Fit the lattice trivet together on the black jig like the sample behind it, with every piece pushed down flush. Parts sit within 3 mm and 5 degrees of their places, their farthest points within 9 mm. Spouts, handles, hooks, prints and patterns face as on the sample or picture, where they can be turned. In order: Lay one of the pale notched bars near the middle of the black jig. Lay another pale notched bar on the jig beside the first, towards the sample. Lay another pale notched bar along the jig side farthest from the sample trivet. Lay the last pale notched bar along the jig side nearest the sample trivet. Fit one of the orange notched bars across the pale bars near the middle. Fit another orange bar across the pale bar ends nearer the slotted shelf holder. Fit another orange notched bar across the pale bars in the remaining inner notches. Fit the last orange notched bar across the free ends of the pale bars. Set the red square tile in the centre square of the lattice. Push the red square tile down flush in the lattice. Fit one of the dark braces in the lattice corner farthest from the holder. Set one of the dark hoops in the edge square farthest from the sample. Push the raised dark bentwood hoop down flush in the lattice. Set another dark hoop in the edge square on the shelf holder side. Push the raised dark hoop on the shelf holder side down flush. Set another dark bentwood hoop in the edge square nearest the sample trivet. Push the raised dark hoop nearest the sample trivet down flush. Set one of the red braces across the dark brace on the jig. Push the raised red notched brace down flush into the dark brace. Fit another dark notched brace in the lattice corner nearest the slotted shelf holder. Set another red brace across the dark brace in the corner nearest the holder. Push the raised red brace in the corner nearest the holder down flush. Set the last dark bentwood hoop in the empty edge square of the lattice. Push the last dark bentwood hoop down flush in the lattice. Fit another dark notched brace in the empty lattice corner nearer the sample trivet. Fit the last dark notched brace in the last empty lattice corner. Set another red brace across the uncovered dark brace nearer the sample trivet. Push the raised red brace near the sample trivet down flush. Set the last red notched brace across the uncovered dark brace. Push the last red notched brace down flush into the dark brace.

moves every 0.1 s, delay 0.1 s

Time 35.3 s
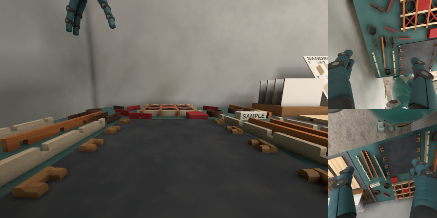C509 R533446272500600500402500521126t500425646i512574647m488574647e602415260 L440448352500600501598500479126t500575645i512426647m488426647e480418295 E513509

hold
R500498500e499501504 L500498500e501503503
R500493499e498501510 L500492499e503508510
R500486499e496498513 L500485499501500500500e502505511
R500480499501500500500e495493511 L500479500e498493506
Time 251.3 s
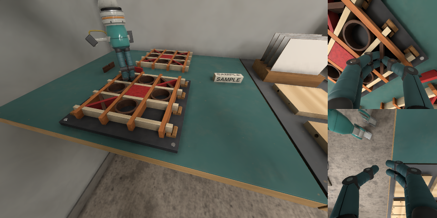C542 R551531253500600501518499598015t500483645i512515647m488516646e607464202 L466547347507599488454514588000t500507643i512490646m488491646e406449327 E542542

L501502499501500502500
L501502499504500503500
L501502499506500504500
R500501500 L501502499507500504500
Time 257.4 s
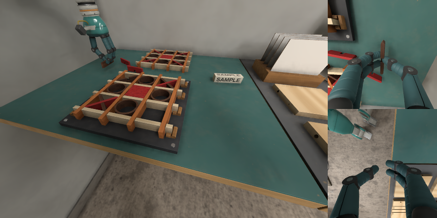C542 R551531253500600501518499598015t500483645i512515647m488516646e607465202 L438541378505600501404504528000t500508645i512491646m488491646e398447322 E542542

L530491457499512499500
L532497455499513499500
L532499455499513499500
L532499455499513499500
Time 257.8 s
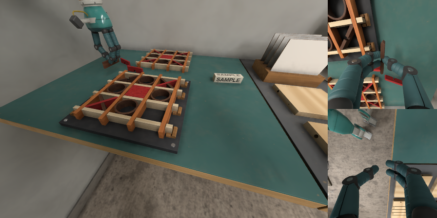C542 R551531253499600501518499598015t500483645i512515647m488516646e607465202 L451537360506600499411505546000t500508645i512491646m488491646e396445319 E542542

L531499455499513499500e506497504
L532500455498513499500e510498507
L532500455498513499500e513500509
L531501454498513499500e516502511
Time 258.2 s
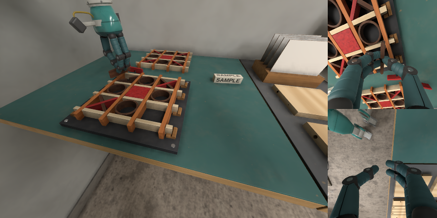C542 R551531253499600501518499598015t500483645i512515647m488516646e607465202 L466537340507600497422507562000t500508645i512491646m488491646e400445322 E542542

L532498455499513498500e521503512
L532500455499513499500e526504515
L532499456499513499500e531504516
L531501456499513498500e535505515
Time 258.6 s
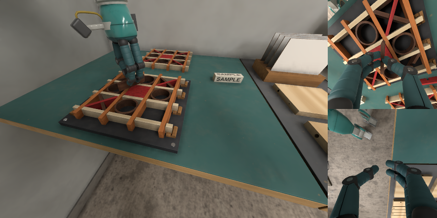C542 R551531253500600501518499598015t500483645i512515647m488516646e607464202 L480536320507600494436509577000t500508645i512491646m488491646e411446329 E542542

L528503460499512499500e537507514
L521505470499509499500e531506510
L512510481499506499500
L505507492
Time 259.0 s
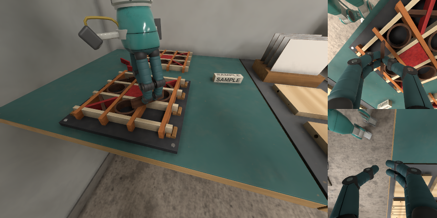C542 R551531253499600501518499598015t500483645i512515647m488516646e607465202 L491539305507599492449510586000t500508645i512491646m488491646e425449333 E542542

L501502498
L500500500
hold
hold
L501501501
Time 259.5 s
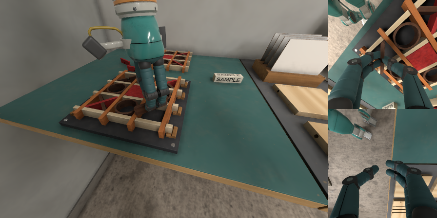C542 R551531253500600501518499598015t500483645i512515647m488516646e607465202 L492540303508599492451511586000t500508645i512491646m488491646e425450334 E542542

L501502501501500501500
hold
L500501500t500470481i500527485m500526486
hold
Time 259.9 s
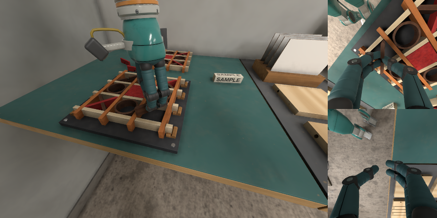C542 R551531253500600501518499598015t500483645i512515647m488516646e607465202 L492541304507599493451510586000t500508645i512491646m488491646e426450334 E542542

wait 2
L500500500501500501500
L501501500502500501500
L501503499503501501500
L500505500
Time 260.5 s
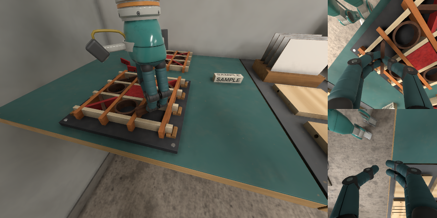C542 R551531253500600501518499598015t500483645i512515647m488516646e607465202 L492541304506600495451507587000t500508645i512491646m488491646e428450334 E542542

L500505500500500501500
L500505500
L500506500
L500506500
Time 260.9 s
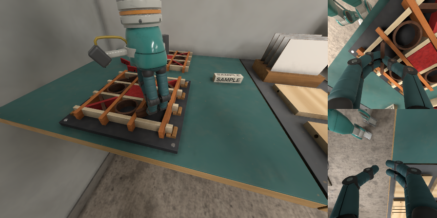C542 R551531253500600501518499598015t500483645i512515647m488516646e607465202 L492543304505600496451506587000t500508645i512491646m488492646e429452335 E542542

L500507500
L500509501
L500509501
L500509500
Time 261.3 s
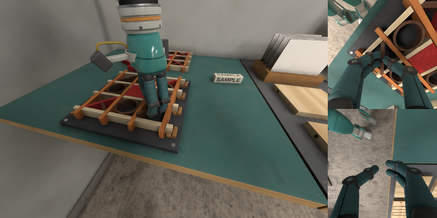C542 R551531253499600501518499598015t500483645i512515647m488516646e607465202 L492545304505600496451506587000t500508645i512491646m488492646e430453335 E542542

L500510500
L500510501
L500508500
hold
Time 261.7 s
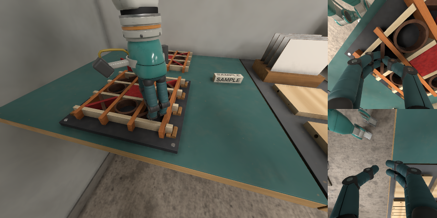C542 R551531253499600501518499598015t500483645i512515647m488516646e607465202 L492547304505600496451506587000t500508645i512491646m488492646e430454335 E542542

hold
L500502500t500477487i500521489m500520490
L500501501t500492496i500508497m500507497
Lt500501500i500499500m500499500
L500499501t500502500i500498500m500498500
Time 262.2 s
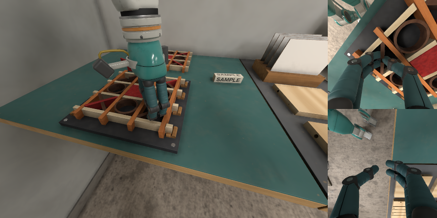C542 R551531253499600501518499598015t500483645i512515647m488516646e607465202 L492547304505600495451506587001t500509645i512490647m488491646e430454335 E542542

L500490501t500503500i500497500m500497500
L499480504500501500500t500504500i500497500m500497500
L493478520500507500500t500507500i500494500m500494500
L487482538500515500500i500496500
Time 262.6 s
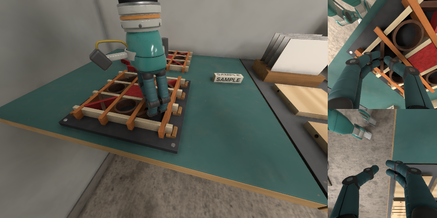C542 R551531253500600501518499598015t500483645i512515647m488516646e607464202 L491541305505600495453506588009t500513645i512487647m488487647e425450334 E542542

L484489549500518500500t500504500
L482496553500519500500
L481500554501520500500
L482501554501520499500e488498495
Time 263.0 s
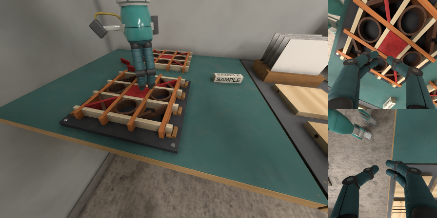C542 R551531253500600501518499598015t500483645i512515647m488516646e607465202 L484537327504600495478506597018t500518645i512483647m488483647e414447330 E542542

L482500555501520499500e494498497
L482500555501520500500
L481501554501520500500
L482502553501520500500
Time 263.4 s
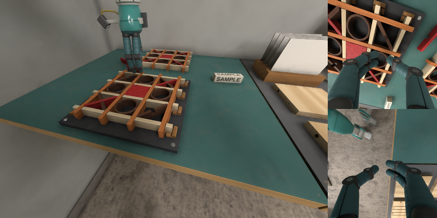C542 R551531253500600501518499598015t500483645i512515647m488516646e607464202 L475537351503600495507505600018t500518645i512483647m488483647e411447329 E542542

L482502553501520500500
L484503549501519500500
L487507536501514500500
L493509522501509500500
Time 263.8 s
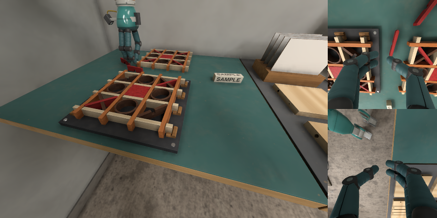C542 R551531253500600501518499598015t500483645i512515647m488516646e607464202 L467538373501600495534505594018t500518645i512483647m488483647e415452331 E542542

L497506510501505500500
L499502503
hold
hold
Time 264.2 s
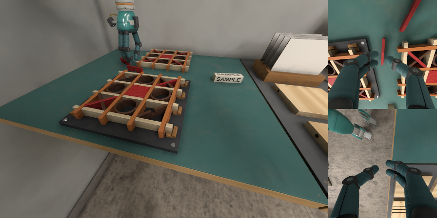C542 R551531253500600501518499598015t500483645i512515647m488516646e607464202 L466540377501600495540504591018t500518645i512483647m488483647e416453332 E542542

L500505499
L500510499501500501500e504500501
L500515499
L500516500501500500500
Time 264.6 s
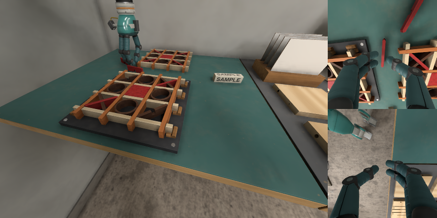C542 R551531253500600501518499598015t500483645i512515647m488516646e607464202 L466544377500600496540503592018t500518645i512483647m488483647e417454332 E542542

L499516500
L500511500
L500506500
L500502500
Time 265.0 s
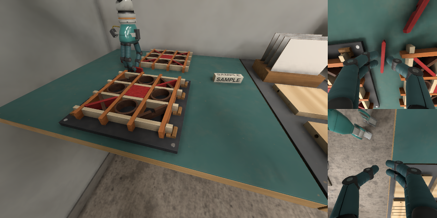C542 R551531253499600501518499598015t500483645i512515647m488516646e607465202 L466549376500600497540503592018t500518645i512483647m488483647e418456333 E542542

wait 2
Lt500496501i500506500m500505500
hold
Lt500495500i500506500m500505500
Lt500494500i500506500m500505500
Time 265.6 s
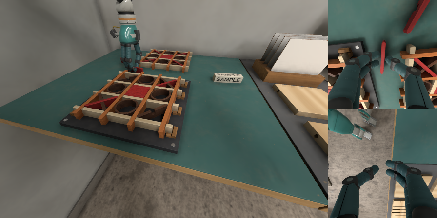C542 R551531253500600501518499598015t500483645i512515647m488516646e607465202 L466549376500600497540503592010t500514646i512488647m488487647e418456333 E542542

Lt500494500i500506500m500505500
Lt500497500i500506500m500505500
Lt500493497i500506497m500505498
Lt500481489i500515492m500514493
